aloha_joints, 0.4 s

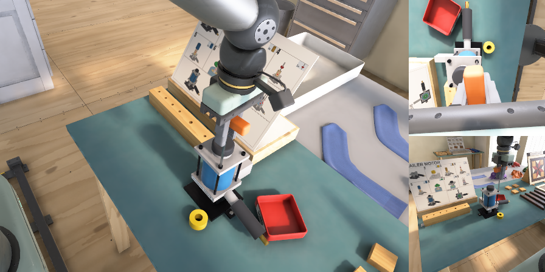R joints 8 17 -3 106 1 57 73, 500 -87 1090, 0 0 -100, -100 -10 0, 19. Torso joints 575. Camera 200 -342 1474, 49 51 -71, 78 -62 9
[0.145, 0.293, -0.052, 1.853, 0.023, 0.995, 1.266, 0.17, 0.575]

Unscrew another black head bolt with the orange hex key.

[0.268, 0.291, 0.093, 1.860, -0.030, 0.989, 0.352, 0.00, 0.574]
